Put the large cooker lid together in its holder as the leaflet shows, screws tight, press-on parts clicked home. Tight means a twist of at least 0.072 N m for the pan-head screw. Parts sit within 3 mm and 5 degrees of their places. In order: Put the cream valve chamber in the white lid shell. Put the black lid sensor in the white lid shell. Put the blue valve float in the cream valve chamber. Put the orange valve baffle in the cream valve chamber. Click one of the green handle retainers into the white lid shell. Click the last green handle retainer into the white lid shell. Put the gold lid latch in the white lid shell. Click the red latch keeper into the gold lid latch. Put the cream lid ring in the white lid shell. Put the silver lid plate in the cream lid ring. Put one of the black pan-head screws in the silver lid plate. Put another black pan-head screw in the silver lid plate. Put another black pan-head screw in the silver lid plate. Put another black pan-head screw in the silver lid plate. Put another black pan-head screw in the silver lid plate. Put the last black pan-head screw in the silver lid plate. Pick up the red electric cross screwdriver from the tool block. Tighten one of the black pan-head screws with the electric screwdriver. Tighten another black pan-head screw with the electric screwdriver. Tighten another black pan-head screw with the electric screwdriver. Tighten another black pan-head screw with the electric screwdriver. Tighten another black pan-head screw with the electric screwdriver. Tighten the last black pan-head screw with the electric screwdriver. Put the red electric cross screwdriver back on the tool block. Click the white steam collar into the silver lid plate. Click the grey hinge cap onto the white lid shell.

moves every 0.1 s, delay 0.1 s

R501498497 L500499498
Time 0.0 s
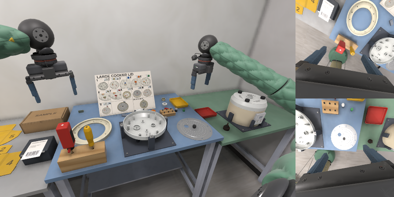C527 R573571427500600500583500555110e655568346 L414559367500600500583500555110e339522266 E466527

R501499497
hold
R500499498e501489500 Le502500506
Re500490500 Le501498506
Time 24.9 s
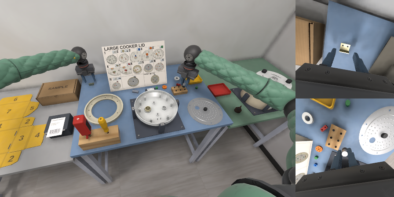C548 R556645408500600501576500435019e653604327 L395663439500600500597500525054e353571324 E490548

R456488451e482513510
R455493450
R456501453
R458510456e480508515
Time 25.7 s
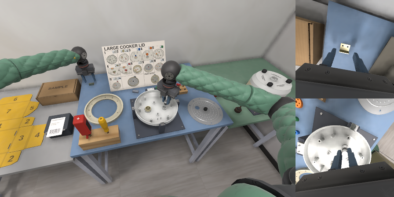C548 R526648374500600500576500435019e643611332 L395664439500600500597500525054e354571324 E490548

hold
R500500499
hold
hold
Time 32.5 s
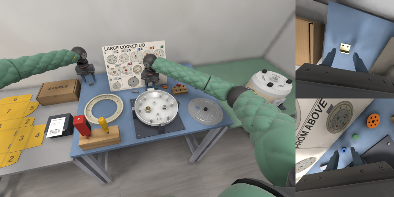C548 R505667425501600500594499465038e609614352 L396664439500600500597500525054e354571323 E490548

R500503499
R501501499
hold
R501499499500500500462
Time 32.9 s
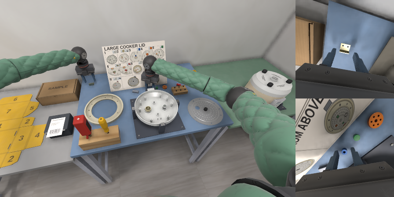C548 R505670425501600500594499465038e609615352 L396664439500600500597500525054e354571323 E490548

hold
hold
hold
hold
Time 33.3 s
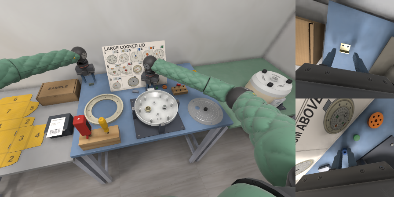C548 R505670425501600500594499465017e609615352 L396664439500600500597500525054e354571323 E490548

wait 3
R501492499
R500484498
R499467494
R497452487e500485509
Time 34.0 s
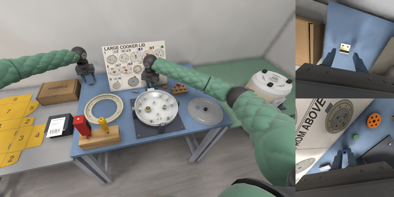C548 R505667425501600500594499465017e609614352 L396664439500600500597500525054e354571323 E490548

R496444476e503483508
R495446465e504487505
R495457453e505494500
R495466445e511489500
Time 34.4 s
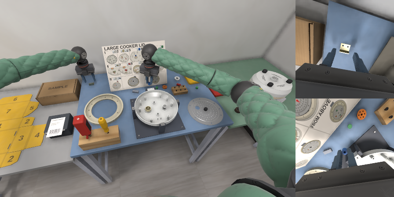C548 R503646415500600500594500465017e613608354 L396663439500600500597500525054e354571323 E490548

R497478438e514486500
R498489435e513495496
R499504434e509509491
R499514438e508517488
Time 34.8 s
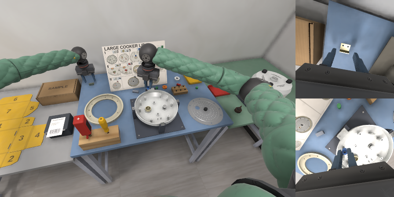C548 R501636391501600501594500465017e620604353 L396664439500600500597500525054e354571323 E490548

R500524453e506520487
R501529469e503518488
R501523485500501500500e501513492
R500514494e499507497
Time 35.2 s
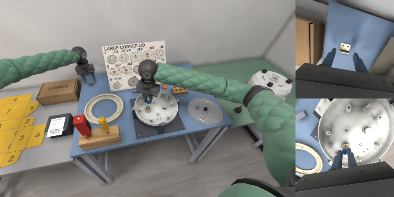C548 R501645372501600500594499465017e623610348 L395664439500600500597500525054e354571324 E490548

hold
R500500499
hold
hold
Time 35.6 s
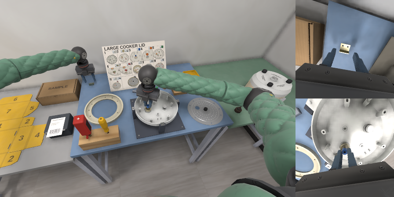C548 R501649370501600500593500464017e623612346 L395664439500600500597500525054e354571323 E490548

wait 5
R501499499
R501500499
R500502499
R500504499
R500505499
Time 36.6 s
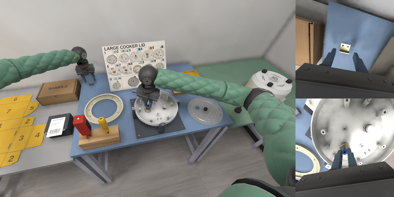C548 R501650370501600500593500464017e624612346 L395664439500600500597500525054e354571323 E490548

R501505499
R501504499
R501504499
R500504499
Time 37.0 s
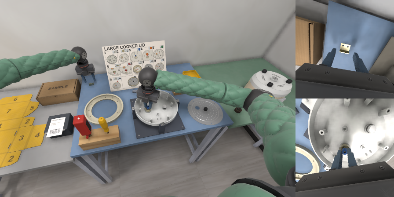C548 R501652370501600500593500464017e624613346 L395664439500600500597500525054e354571323 E490548

R500504499
R500502499
hold
hold
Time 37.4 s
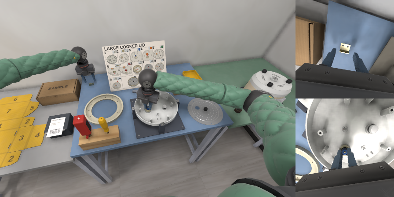C548 R501654370501600500593500464017e624614345 L395664439500600500597500525054e354571323 E490548

R501499499500500500510
R501499499500500500508
hold
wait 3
R500498499
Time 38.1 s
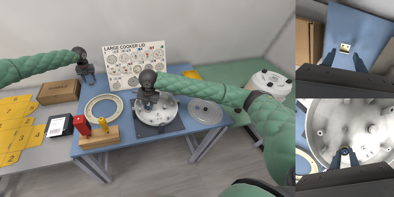C548 R501654370501600500593499464025e624614345 L395664439500600500597500525054e354571323 E490548

R500494499
R501488500
R506476509500499500500
R512468521500497500529
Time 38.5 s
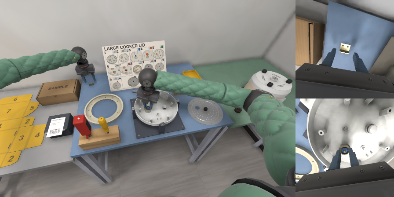C548 R501652371501600500593500464025e624613346 L395664439500600500597500525054e354571323 E490548

R519471536500495500500
R525480547500494500500
R528491553500492500500e509481504
R529499554500491500500
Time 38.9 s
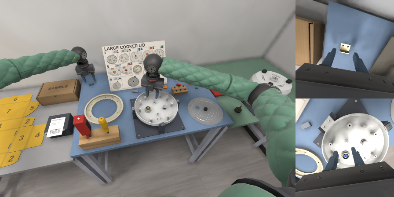C548 R509641385501600500596499471052e628605348 L395664439500600500597500525054e354571323 E490548

R529506555500490500500
R528511553501490500500
R526517551501491500500
R526523550501491500500
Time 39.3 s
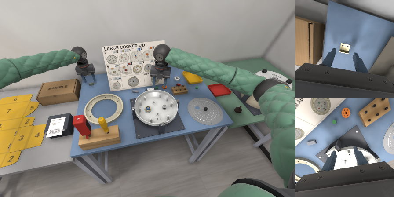C548 R520644408500600499599499484054e631600348 L395664439500600500597500525054e354571323 E490548

R524530546501491500500
R520535540501493500500e486506506
R513536527501495500500e485508506
R507531514
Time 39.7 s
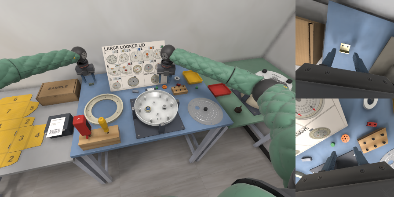C548 R530656428500600500600500496054e629600348 L395664439500600500597500525054e353571323 E490548

R503522505
R501511500
hold
R499500499
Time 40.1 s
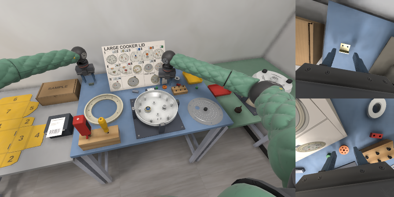C548 R532666432500600500600500499054e628603348 L395663439500600500597500525054e353571323 E490548

hold
hold
hold
hold
hold
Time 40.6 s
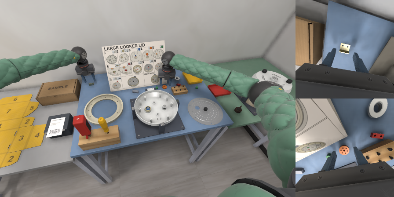C548 R532667432500600500600500498054e628603348 L395664439500600500597500525054e353571323 E490548

hold
R499498499
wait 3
R499503498
R499507498
